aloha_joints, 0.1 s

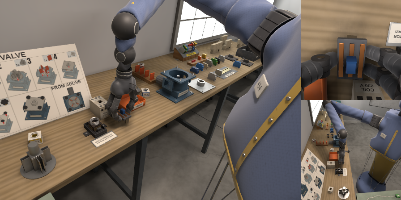R joints 112 51 -123 134 -69 -2 116, 544 -274 904, 1 0 -100, 61 79 0, 37, tips 0 -30 177, 15 29 178, -15 30 178. Torso joints 693. Base. Camera 386 402 1424, 6 -84 -54, -99 -13 10
[1.947, 0.891, -2.154, 2.338, -1.208, -0.035, 2.029, 0.24, 0.000, -0.030, 0.177, 0.015, 0.029, 0.178, -0.015, 0.030, 0.178, 0.693, 0.000, 0.000, 0.000]

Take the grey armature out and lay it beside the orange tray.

[1.932, 0.886, -2.181, 2.333, -1.184, -0.065, 2.022, 0.14, 0.000, -0.015, 0.172, 0.015, 0.017, 0.174, -0.015, 0.018, 0.175, 0.693, 0.000, 0.000, -0.001]
